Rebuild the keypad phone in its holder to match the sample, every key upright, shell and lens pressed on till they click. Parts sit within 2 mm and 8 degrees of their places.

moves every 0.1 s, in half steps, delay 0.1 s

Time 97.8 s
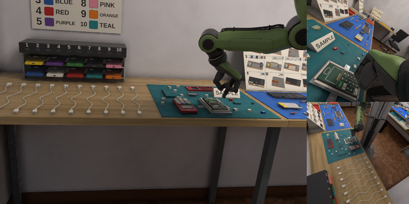C518 R571575508493600506599507508000t521544580i517547624m506543575r490540566e614511478

hold
hold
Rt500500508i499510503
Rt497492529i497529505
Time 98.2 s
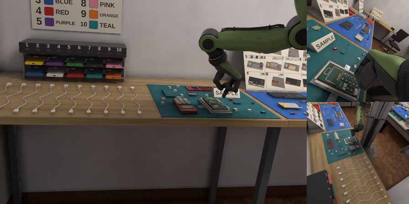C518 R571575509493600506599507508000t521544580i517547624m506543575r490540566e615511478

Rt495468542i496545502
Rt495451534i499542499
Rt496452515i500533495
Rt499472501
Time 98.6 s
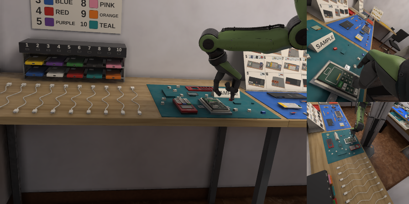C518 R571575508493600506599507508032t517518622i514586628m506543575r490540566e615511478

Rt499488498
hold
Ri501501500
R504500501t500508501i500496501
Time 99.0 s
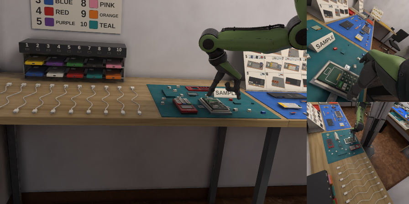C518 R571575508493600506599507508071t515488623i515605624m506543575r490540566e615511478

R524506500500496498500t500511501i500488501
R551514498501492496500t500513500i500488501
R573520497501488496500t500511497i500487495
R587522497499486494500t500511490i500487487
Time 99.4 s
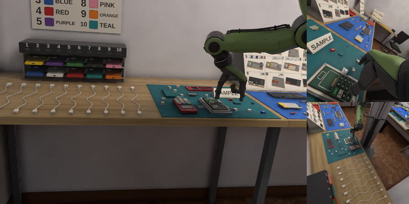C518 R578577508494600506599505512052t515501624i515593625m506543575r490540566e619510477

R589522497499486494500t501513483i501487483
R587522497499486494500i502490488
R587522497499488494500t501511491i502490494
R584520494499488496500t501511497i501490499
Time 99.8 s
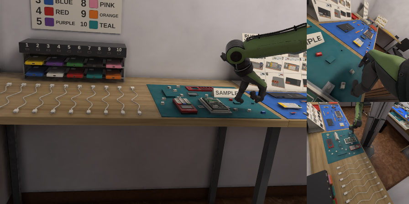C518 R597582508498600505597501523029t516515608i516576608m506543575r490540566e634505477

R567514496498490498500t501511499i500495500
R545510497498494498500i500495500
R523506497t499497500i500498499m500500499r500500499
Ri500497500
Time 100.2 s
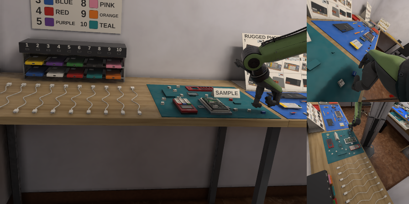C518 R610585507500600504596499528014t517527606i517568608m506543575r490540566e644500476

Rt501500500
Rt501503500m500500501
Rt501504500r500500501
Rt500501499i501498499m501500500r500501500
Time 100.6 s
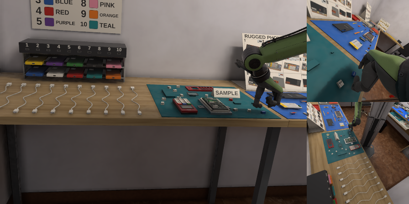C518 R611585507500600504596499528014t517525607i517566608m506543574r490540566e644500476

Rt500503499i501496498m500500497r500501498
Rt500500499i500499500m500501500r501500500
Rt500501501i499502501m500500501r500500501
Rt500500501
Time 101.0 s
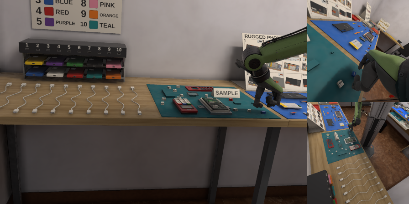C518 R611585507500600504596499528011t517527606i518564607m506543573r490540565e644500476

R500502500i500501500m500500501
R499514504498498500500
R501526506
R501526504498500502500
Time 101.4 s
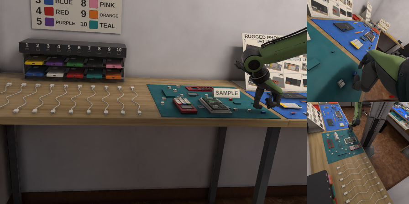C518 R611587507500600503596499529012t517528607i517566608m506543574r490541566e644500476

R500516500
hold
R500502500
hold
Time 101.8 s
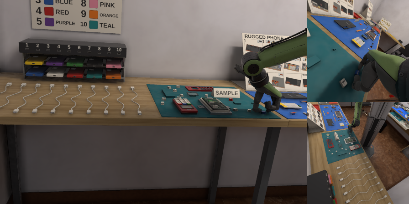C518 R611590507500600502596500529012t517528607i518566608m506543574r490541566e642501476

hold
Rt500504500i500496500
Rt500505500i500495500
Ri500495500
Ri501495500
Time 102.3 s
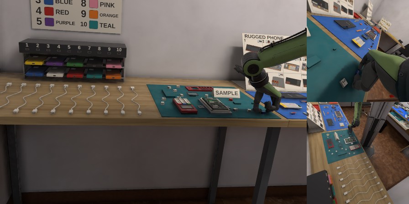C518 R611590507500600502596500529008t517530607i518563608m506543574r490541566e642501476

Rt500501500i501495500
Rt500502500i501495500
Ri500499500
Rt500501498i500498498m500500499r500500499
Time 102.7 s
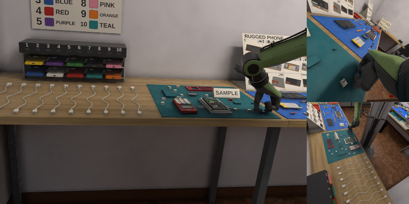C518 R611590507500600502596500529003t517533607i519559609m506543574r490541566e642501476

Rt500502497i500496497m500500497r500500497
hold
Rt501504498i501495498m500500497r500500497
Rt500503499m500500497r500500497
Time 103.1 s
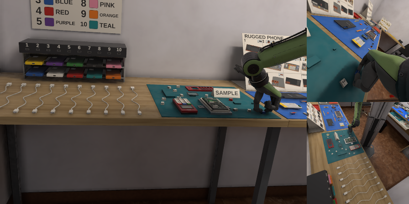C518 R611590507500600502596500529003t517533606i518559608m506543572r490541564e642501476

Rm500500497
R500498500m500500497r500500497
R500488500500498498500
R496472499m500500497r500501497
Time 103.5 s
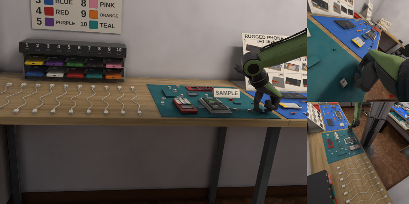C518 R611590507500600502596500529003t518533607i518558608m506544568r490541560e642501476

R480454501504498501500
R457446504505498505500
R428464511506502513500m500501498r500501499
R404490518507510519500
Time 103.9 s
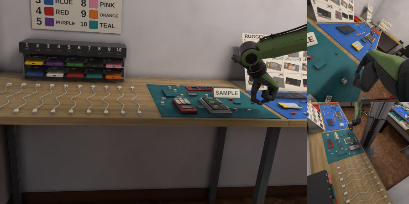C518 R604580508497600505595501530003t518533607i518558608m506544566r490542558e643500477

R394502519507514521500
R392502518507514521500
R392498518507514523500
R396498517505514521500
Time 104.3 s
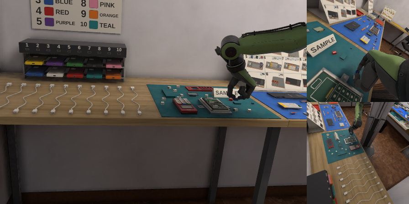C518 R581580513482598511597515521004t518533607i518558608m506545564r490542557e631506478

R417502512504512517500
R444506510502508512500
R471504504
hold
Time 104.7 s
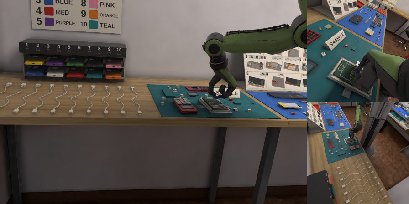C518 R564581515473595515596525514004t518533607i518558608m506545564r490542557e618510479

hold
hold
hold
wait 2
R504506499506500513500
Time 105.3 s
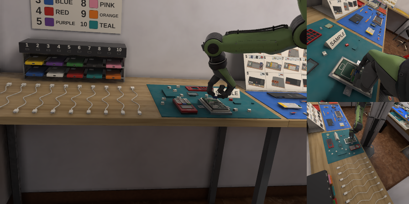C518 R564581515472595515596525514004t518533607i518558608m506545564r490542557e618510479

R507512497511500524500
R505514497507500519500
R503514496
R500512498
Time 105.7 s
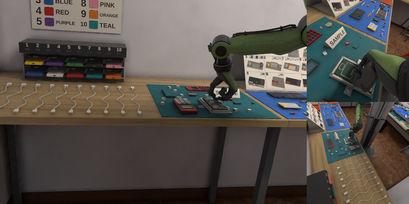C518 R565583515462590519592536516004t518533607i518558608m506545564r490542557e624509477

R498508500
R500504500500500500500
hold
R502502498
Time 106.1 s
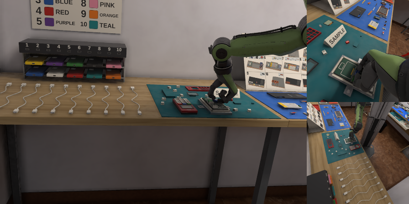C518 R565584515461590519592536516004t518533607i518558608m506545564r490542557e624509477

R505500497
hold
hold
hold
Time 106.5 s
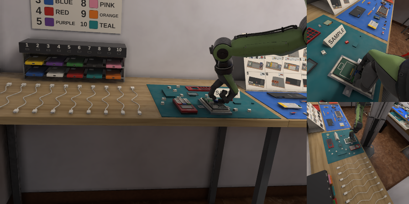C518 R565584515461590519592536516004t518532607i518558608m506545564r490542557e625509477

hold
Rt500503498i500497499
Rt500501499i500499499
Rt500499500i500501500
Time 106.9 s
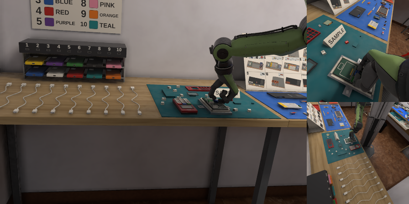C518 R565584515461590519592536516004t518532607i518558608m506545564r490542557e625509477

Rt500497501i500502500
Rt500496500i500504500
Rt500496500i500506500m500500501
R498500500t499499499i499505500m500499505r500499504
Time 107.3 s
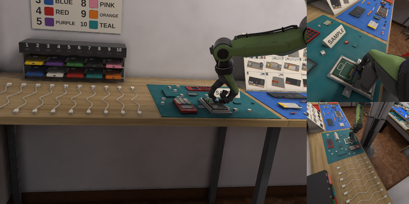C518 R566584515461590519592536516007t518530608i518560608m506545564r490542557e625509477

Rm500500506r500499505
Rt500501499i499502500m500499505r500499505
hold
hold
